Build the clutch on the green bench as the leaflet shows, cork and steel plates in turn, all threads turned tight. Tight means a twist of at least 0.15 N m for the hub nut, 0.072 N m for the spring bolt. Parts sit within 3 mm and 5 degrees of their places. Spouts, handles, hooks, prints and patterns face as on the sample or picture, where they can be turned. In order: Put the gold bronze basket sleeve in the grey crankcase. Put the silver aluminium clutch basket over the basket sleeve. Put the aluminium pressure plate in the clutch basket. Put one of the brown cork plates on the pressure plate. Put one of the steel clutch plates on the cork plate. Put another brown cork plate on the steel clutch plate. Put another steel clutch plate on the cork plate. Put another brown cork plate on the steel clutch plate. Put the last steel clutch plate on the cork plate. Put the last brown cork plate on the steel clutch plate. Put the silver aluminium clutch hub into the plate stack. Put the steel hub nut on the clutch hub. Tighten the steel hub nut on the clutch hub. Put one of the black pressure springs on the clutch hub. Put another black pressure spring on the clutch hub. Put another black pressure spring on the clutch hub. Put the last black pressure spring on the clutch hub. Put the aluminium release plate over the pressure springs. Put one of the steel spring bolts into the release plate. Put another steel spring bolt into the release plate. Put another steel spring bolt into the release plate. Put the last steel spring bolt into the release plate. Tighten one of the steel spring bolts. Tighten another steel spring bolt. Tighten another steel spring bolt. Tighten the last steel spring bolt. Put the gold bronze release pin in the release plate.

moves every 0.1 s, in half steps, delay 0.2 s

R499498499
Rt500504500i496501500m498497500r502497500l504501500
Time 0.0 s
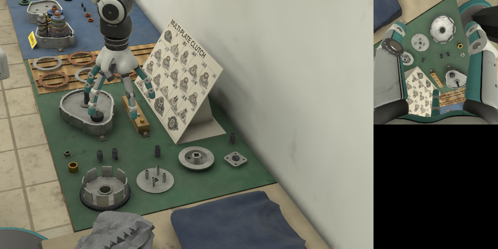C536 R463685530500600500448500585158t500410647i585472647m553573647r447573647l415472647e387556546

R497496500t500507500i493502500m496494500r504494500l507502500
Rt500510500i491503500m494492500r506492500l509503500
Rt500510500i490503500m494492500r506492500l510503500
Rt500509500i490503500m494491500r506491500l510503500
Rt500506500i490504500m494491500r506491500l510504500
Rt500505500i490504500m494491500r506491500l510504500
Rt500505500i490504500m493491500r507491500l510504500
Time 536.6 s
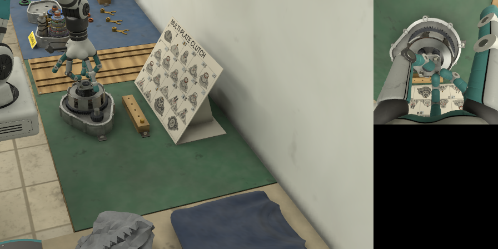C536 R421731630503600496567501574017t500484632i606465635m510512632r490514632l394466635e393589574

R514500503499562501500
R514500503499562501500i501499499
R517498503499560501500l499500499
R514498503499546501500i501500499
R507498501500522500500
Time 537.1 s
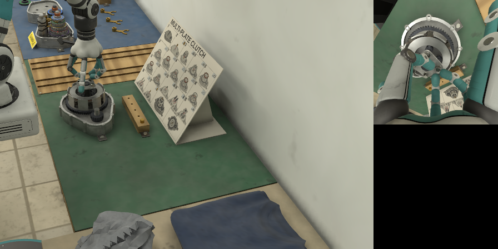C536 R425732631498600494597503524017t500484633i612463630m510513632r490513632l388463630e396591576

hold
hold
hold
hold
hold
hold
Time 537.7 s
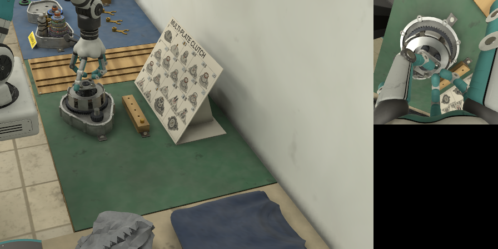C536 R427732631497600494600504509017t500484633i613464629m510513632r490513632l387463629e398591577

hold
R499504496
R499510496
R500514497499498499500
R500512497
R499508499
R500504497
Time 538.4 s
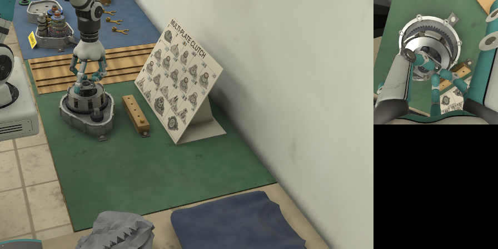C536 R427734631497600493599503510017t500484633i613464629m510513632r490513632l387463629e398592578

hold
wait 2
Rt500504500m498498500r502498500
Rt500505500m497497500r503496500
Rt500505500m497496500
Rt500505500m497496500r503496500
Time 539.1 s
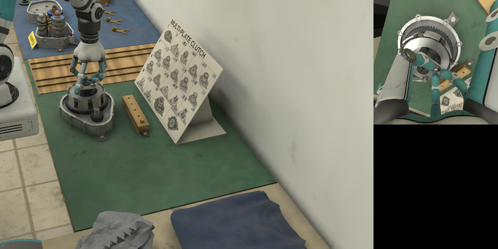C536 R427735631497600493599503510015t500485633i613464629m509512632r491513632l387463629e399593579

Rt500499500m497496500r503496500
Rt500499500m500500499r502498500
Rt500508494i497501502m496494495r504495495l502501502
Rt500515488i494502505m492490489r507491489l505502504
R497500497t500519483i494502505m489486485r510487485l506502505
Ri494502505l506502505
R500500497i494502505l506502505
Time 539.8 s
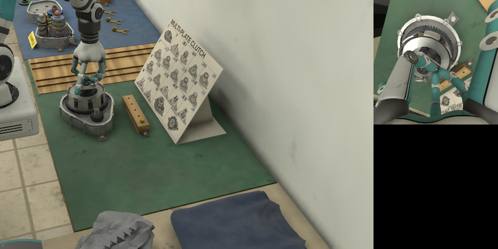C536 R427735631497600493599503510007t500488633i611464630m507509633r493509633l388464630e399593579

R503500497i494502505l506502505
R507500499501508499500i494502504l506502504
R506500500501522499500i494502504l506502504
R507500501500532497500i493502504l507502504
R508500503500536497500i493502504l507502504
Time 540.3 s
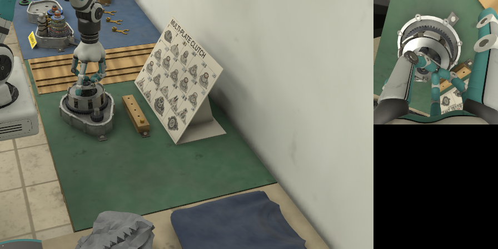C536 R427735631498600493600503508007t500488633i602467638m507510633r493509633l398467638e399593579

R511500503500536497500i493502504l507502504
R513500504500536497500i494502503l506502503
R513500504500530497500
R513500504i497501502l504501502
hold
